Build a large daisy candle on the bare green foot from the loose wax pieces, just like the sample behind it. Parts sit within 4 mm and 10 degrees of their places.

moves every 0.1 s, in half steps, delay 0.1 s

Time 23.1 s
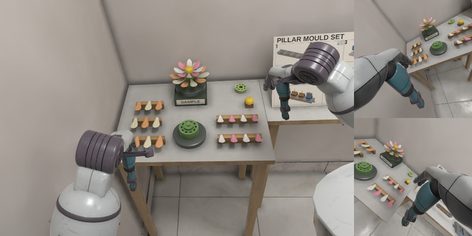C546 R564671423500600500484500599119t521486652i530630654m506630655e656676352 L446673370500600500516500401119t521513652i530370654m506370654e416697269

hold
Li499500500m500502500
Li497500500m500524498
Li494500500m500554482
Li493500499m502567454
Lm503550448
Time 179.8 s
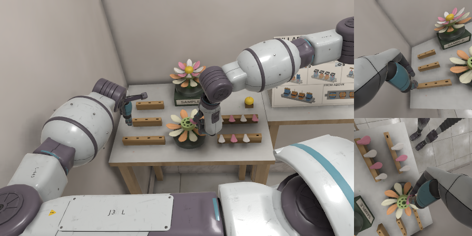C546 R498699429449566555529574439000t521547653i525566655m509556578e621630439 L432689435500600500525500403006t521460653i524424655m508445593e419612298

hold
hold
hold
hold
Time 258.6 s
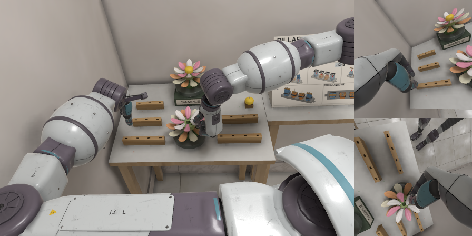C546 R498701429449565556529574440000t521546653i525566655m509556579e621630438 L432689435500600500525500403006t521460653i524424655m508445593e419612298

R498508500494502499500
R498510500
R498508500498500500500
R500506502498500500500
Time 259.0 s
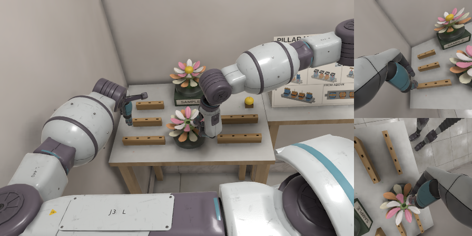C546 R498703429450567554529572437000t521546653i525566655m509556579e621632438 L432689435500600500525500403006t521460653i524424655m508445593e419612298

R500506502
hold
R500502500
R500502500499500498500
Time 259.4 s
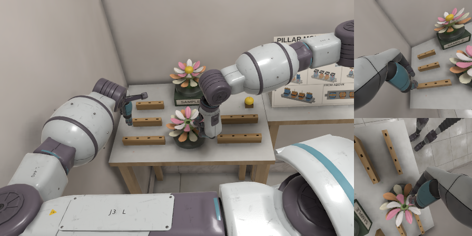C546 R498704429450568554529572437000t521546653i525566655m509556579e620632438 L432689435500600500525500403006t521460653i524424655m508445593e419612298

R498502501497500495500
R498502501495500495500
R500502502493500494500
R500502502495500497500
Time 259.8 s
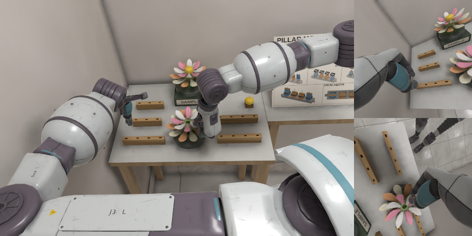C546 R498704430452571552532569435000t521546653i525566655m509556579e619632438 L432689435500600500525500403006t521460653i524424655m508445593e419612298

Rt503511497i501490496
hold
hold
hold
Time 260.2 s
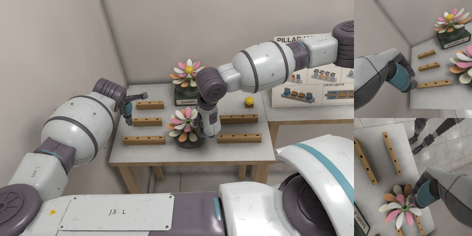C546 R498705430453572551532568434000t522547653i525566655m509556579e618632438 L432689435500600500525500403006t521460653i524424655m508445593e419612298

hold
R500500500499500498500
R500502500495500495500
R500502500493500494500
R500502500493500494500
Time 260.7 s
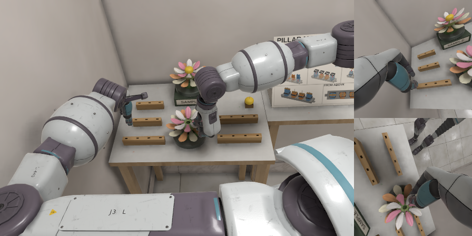C546 R498705430454574550534566433000t522547653i525567655m509556579e618632437 L432689435500600500525500403006t521460653i524424655m508445593e419612298

R498502500495500495500
R498502500495502497500
R497502497497508497500
R495502495500514500500
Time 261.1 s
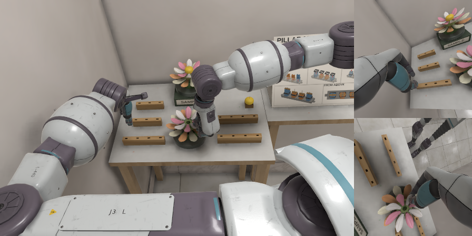C546 R497705430457577547535562430000t522547653i525567655m509556579e615633437 L432689435500600500525500403006t521460653i524424655m508445593e419612298

R488502491502526500500
R481500487502538500500
R473500485503546503500e461498490
R470500487503550503500
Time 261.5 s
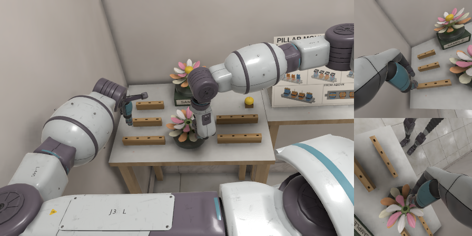C546 R495706428466577554522562425000t522547653i525567655m509556579e612634436 L432689435500600500525500403006t521460653i524424655m508445593e419612298

R470500489504552501500
R469502490504552501500
R470500495504548501500e456532479
R474500498504542501500e463540476
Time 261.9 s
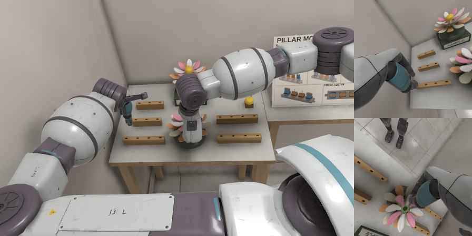C546 R490706426489575566492565424000t522547653i525567655m509556579e602634433 L432689435500600500525500403006t521460653i524424655m508445593e419612298

R480502497504532501500
R487498501504520501500t502508498i501492497
R494500499t501503499i501497499
Rt500499500i500501500
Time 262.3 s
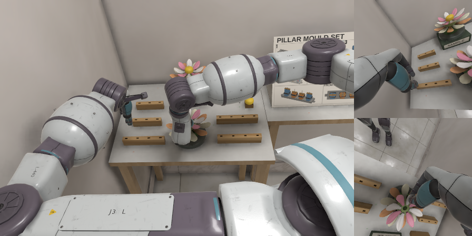C546 R486706426506573568473567431000t522546653i525567655m509556579e595639429 L432689435500600500525500403006t521460653i524424655m508445593e419612298

hold
Rt500499500
Ri499501500
Rt500497500i499503500
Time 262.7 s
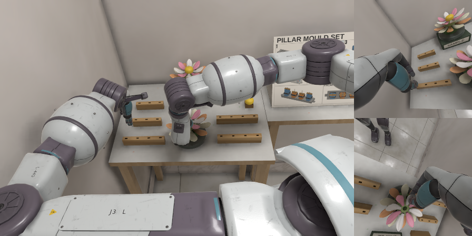C546 R486706426505573568473567431000t521544653i525568655m509556579e595639429 L432689435500600500525500403006t521460653i524424655m508445593e419612298

Rt501494500i499509500m500499503
Rt500494500i499508500m500500505
Rt500497500i499505500m500499510
hold
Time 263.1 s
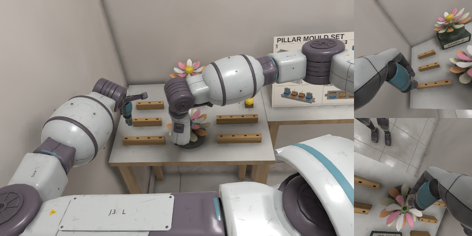C546 R486706426505573568473567431006t522539653i524576655m509555582e595639429 L432689435500600500525500403006t521460653i524424655m508445593e419612298

Rt500501500m500501505
Rm500500503
R499494496m500500503
R500488490m500500503
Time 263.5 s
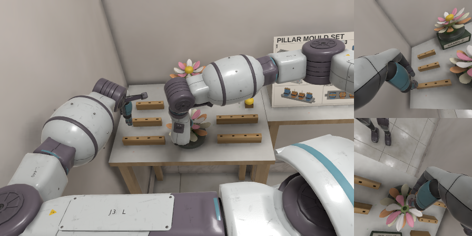C546 R486705426505573568473567431005t522540653i524576655m509554590e595639429 L432689435500600500525500403006t521460653i524424655m508445593e419612298

R502478482498504500500m500500502
R506470483496508501500t500498500i500502500m500500502
R522466501491520502500t500495500i500505500
R543470527487534503500t500492500i499508500
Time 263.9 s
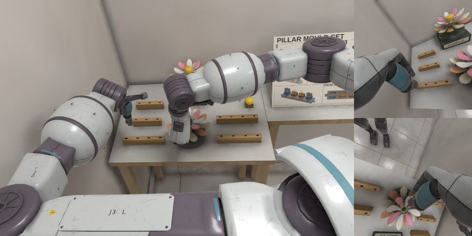C546 R488699423510575565467564431008t521538653i524578655m509555593e596638430 L432689434500600501525501403006t521460653i524424655m508445593e419612298

R565472555480548507500t500490500i499510500
R578476575477558511500t500489500i498511500
R587482583476562513500t500489500i499510500e605516526
R587490581478564515500e611520519
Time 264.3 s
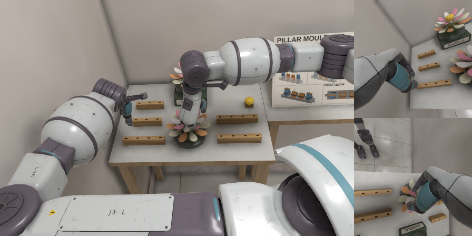C546 R502695434525584548441552438024t521527653i522589655m509555593e609640434 L432689435500600500525501403006t521460653i524424655m508445593e419612298

R587500581479564518500e616528512
R589508582481562520500
R591514582485560521500
R593514583488560524500
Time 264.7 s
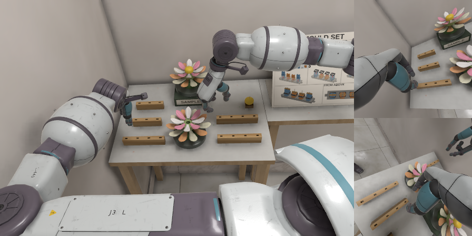C546 R521696451529593521412535467032t521522653i522594655m509555593e633645437 L432690434500600500525500403006t521460653i524424655m508445593e419612298

R594514579490562524500
R594516577492562525500e624530473
R593516576496558526500e620528465
R590518571498556526500e610530461
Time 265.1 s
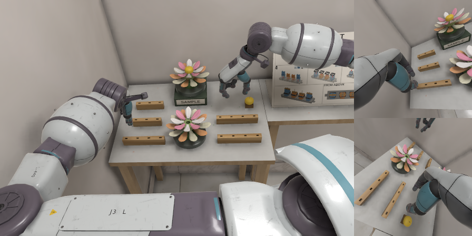C546 R540699467517599503402516509032t521522653i522594655m509555593e660653433 L432689435500600501525501403006t521460653i524424655m508445593e419612298

R574530557501546523500e590532460
R557540545502536517500
R534548529503522511500
R517554514503512505500
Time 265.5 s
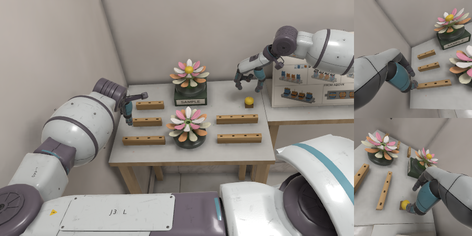C546 R554705479502600499408502540032t521522653i522594655m509555593e679659425 L432689435500600501525501403006t521460653i524424655m508445593e419612298

R507546506501506502500
R503528503
R502512500
R500506500
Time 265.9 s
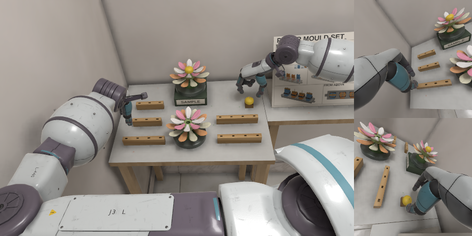C546 R556713481500600500410500543032t521522653i522594655m509555593e682664421 L432689435500600500525500403006t521460653i524424655m508445593e419612298

R500502500
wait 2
R500508500
R500514500
R500522500500502500500
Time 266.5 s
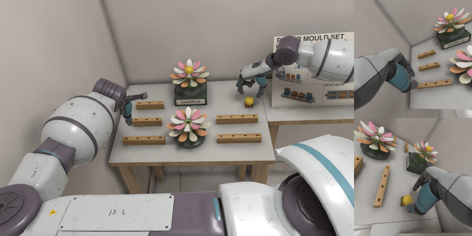C546 R556714481500600500410500543032t521522653i522594655m509555593e682664421 L432689435500600500525500403006t521460653i524424655m508445593e419612298

R500526500
R500528500
R500526500
R498520500
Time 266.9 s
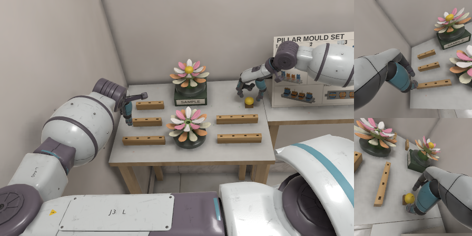C546 R556719481500600500410500544032t521522653i522594655m509555593e682667420 L432689435500600500525500403006t521460653i524424655m508445593e419612298

R498512500t500503500i500497500
R500504500t500506500i500494500
Ri500493500
Rt500505500i501493500
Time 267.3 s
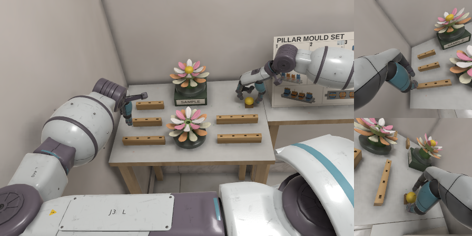C546 R555722481500600500410500544029t521524653i522591655m509555593e681668420 L432689435500600500525500403006t521460653i524424655m508445593e419612298

Rt500504500i501493500
Rt500504500i501493500
Rt500504500i500498500
Rt500503499i500495498m500500499
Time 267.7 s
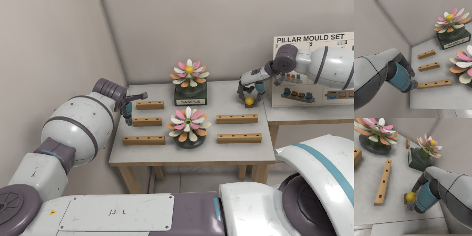C546 R556722480500600500410500544020t521529653i523584656m509555593e681668419 L432689435500600500525500403006t521460653i524424655m508445593e419612298

Rt500507498i501491497m500500496
Rt501511498i502487497
Rt501512498m500500496
R500496500m500500496
